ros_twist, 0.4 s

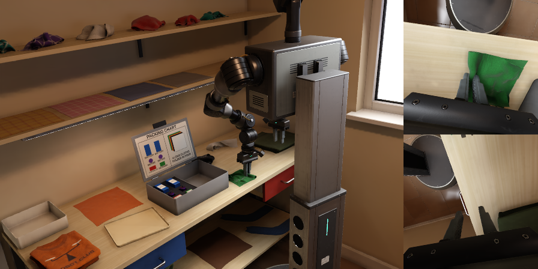R 370 -205 932, 0 0 -100, 99 17 0, 35. L 374 8 795, -1 8 -100, -13 99 8, 9. Base. Camera -1119 1072 1746, 82 -44 -36, -50 -86 -7

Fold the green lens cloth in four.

right_twist: {linear: {x: 0.000, y: 0.000, z: 0.000}, angular: {x: 0.00, y: 0.00, z: 0.00}}
right_gripper: {position: 0.035}
left_twist: {linear: {x: -0.010, y: 0.018, z: 0.100}, angular: {x: -0.09, y: -0.01, z: 0.07}}
left_gripper: {position: 0.005}
cmd_vel: {linear: {x: 0.000, y: 0.000}, angular: {z: 0.000}}
